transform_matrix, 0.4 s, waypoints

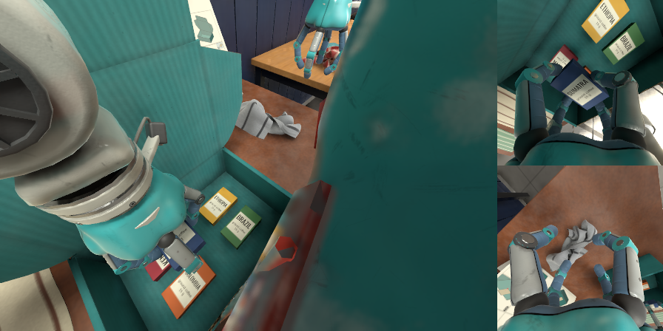R 213 -515 184, 1 0 -100, -2 100 0, 78, tips 0 -49 123, 33 0 123, 0 43 123, -30 0 123. L 235 -62 116, -1 1 -100, -15 -99 -1, 40, tips 0 29 123, 42 0 123, 0 -25 123, -42 0 123. Base. Head -58 52. Camera 116 -64 351, 33 -52 -79, -85 -53 0
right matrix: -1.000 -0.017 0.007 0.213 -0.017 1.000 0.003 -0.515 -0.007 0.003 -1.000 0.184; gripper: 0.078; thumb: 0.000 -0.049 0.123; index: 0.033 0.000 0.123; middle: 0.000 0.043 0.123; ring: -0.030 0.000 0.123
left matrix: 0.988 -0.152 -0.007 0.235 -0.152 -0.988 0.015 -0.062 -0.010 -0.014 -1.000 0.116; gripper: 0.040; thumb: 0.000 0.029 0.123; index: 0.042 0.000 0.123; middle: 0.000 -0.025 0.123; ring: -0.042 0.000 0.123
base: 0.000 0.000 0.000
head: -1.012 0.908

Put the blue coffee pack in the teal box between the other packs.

right thumb: 0.000 -0.050 0.123; index: 0.032 0.000 0.123; middle: 0.000 0.042 0.123; ring: -0.029 0.000 0.123
left matrix: 0.988 -0.153 -0.006 0.230 -0.153 -0.988 0.009 -0.093 -0.007 -0.008 -1.000 0.111; gripper: 0.026; thumb: 0.000 0.021 0.120; index: 0.029 0.002 0.121; middle: 0.000 -0.012 0.118; ring: -0.029 0.002 0.121
base: 0.000 0.000 0.001
head: -1.009 0.908
